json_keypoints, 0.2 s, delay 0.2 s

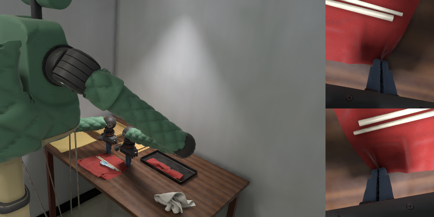R 570 2 13, 0 0 -100, -1 100 0, 2. L 571 200 13, 0 0 -100, -1 100 0, 2. Base. Camera -443 -1088 957, 71 60 -35, 67 -74 9
{"right": {"points": [569.3, 3.0, 133.2, 569.7, -8.5, 13.3, 569.4, 13.3, 13.2]}, "left": {"points": [571.5, 199.3, 133.2, 571.1, 210.5, 13.2, 571.2, 188.7, 13.2]}, "base": [0.0, 0.0, 0.000]}

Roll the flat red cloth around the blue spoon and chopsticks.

{"right": {"points": [563.0, 2.7, 138.5, 568.4, -8.9, 18.7, 568.3, 13.9, 18.6]}, "left": {"points": [565.2, 199.1, 138.4, 569.9, 211.0, 18.6, 570.1, 188.2, 18.5]}}
